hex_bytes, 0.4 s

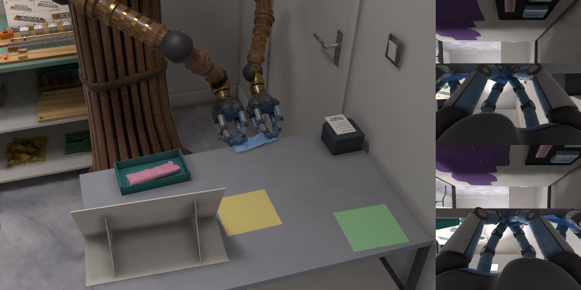R 60 1290 1630, 24 50 -83, 78 -61 -15, 9, tips 0 -15 176, 11 -1 175, -1 14 176, -14 0 175. L 199 1289 1668, 23 50 -83, 59 61 53, 8, tips 0 14 177, 13 1 177, 0 -14 176, -13 0 177. Base. Camera 1296, 0 62 78, 100 1 0

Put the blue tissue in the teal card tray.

7FE8007F0800800800FFF8008117F97F08047F58007EF7F381A7FD7F07F37F87F0800800800F8C8007F17F07F17FE7FF80080C7F8800800800800800800
